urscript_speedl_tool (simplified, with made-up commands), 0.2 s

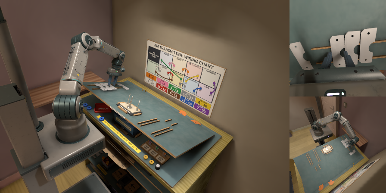R -200 741 1255, -24 95 -22, -70 -32 -64, 37. Base. Camera 1700, 4 56 83, 100 -7 0

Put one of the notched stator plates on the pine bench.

speedl(in_tool([-0.010, -0.023, 0.025, 0.00, 0.00, 0.00]), a=5)
rq_move(170)
set_base([0.000, 0.000, 0.00])
